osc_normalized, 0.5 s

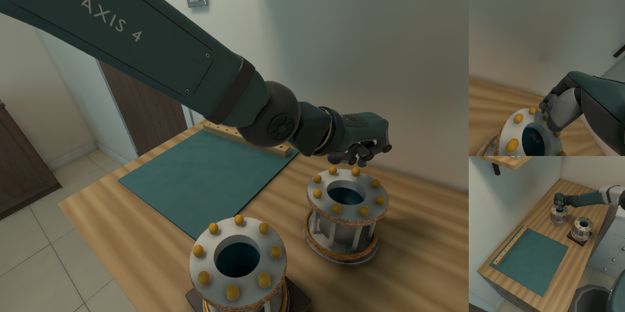R 755 -215 154, 37 -6 -93, 85 -37 37, 0, tips 21 44 80, 17 47 124, 6 44 74. Base. Camera 403 -362 425, 44 70 -57, 79 -61 -13

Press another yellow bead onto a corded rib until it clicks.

[0.010, 0.036, -0.013, 0.001, 0.001, 0.009, 1.00, 0.000, 0.000, 0.000, 0.000, 0.000, 0.000, 0.000, 0.000, 0.000, 0.000, 0.000, 0.000]
